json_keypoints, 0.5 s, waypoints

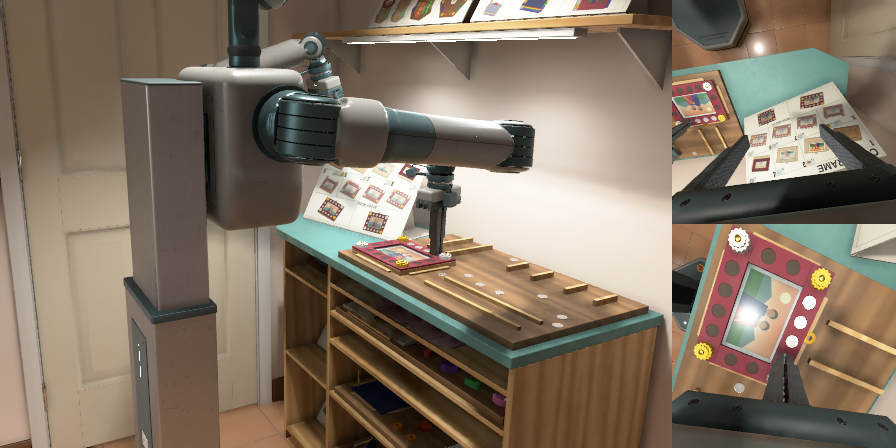R 595 53 48, 0 0 -100, 97 26 0, 3. L 524 465 314, 30 0 -95, 1 100 0, 128. Base. Camera -429 -1198 524, 48 84 -25, 87 -50 2
{"right": {"points": [595.0, 53.2, 167.6, 584.0, 50.5, 47.6, 606.3, 56.4, 47.6]}, "left": {"points": [488.1, 465.5, 428.3, 524.4, 539.0, 313.5, 523.3, 391.0, 313.9]}, "base": [0.0, 0.0, 0.000]}

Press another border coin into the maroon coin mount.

{"right": {"points": [594.5, -1.9, 196.0, 581.3, -5.2, 76.0, 606.9, 1.6, 75.9]}, "left": {"points": [489.5, 466.1, 428.0, 525.7, 539.5, 313.2, 524.6, 391.5, 313.6]}, "base": [0.1, 0.1, 0.000]}
